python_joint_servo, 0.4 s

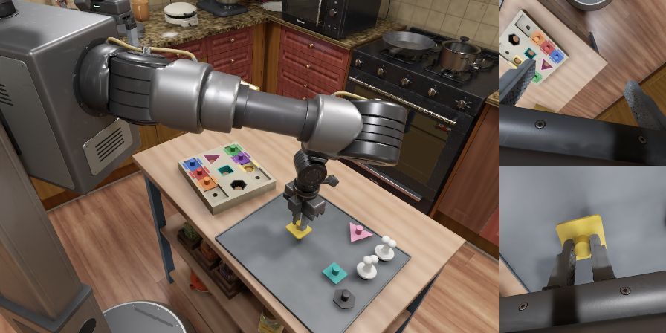R joints 69 76 -110 108 -52 -17 -33, 324 -506 77, 0 0 -100, -49 -87 -1, 19. L joints 136 5 -92 125 -61 37 -141, 313 15 491, 0 0 -100, 0 100 0, 110. Torso joints 914. Base. Camera -353 -615 832, 72 28 -64, 38 -92 2
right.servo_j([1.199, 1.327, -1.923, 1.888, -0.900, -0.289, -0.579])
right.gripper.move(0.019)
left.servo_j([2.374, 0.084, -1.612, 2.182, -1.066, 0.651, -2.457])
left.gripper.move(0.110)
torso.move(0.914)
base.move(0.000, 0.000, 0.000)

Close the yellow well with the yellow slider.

right.servo_j([1.267, 1.075, -1.894, 1.839, -1.031, -0.287, -0.303])
right.gripper.move(0.000)
left.servo_j([2.374, 0.084, -1.611, 2.185, -1.065, 0.650, -2.454])
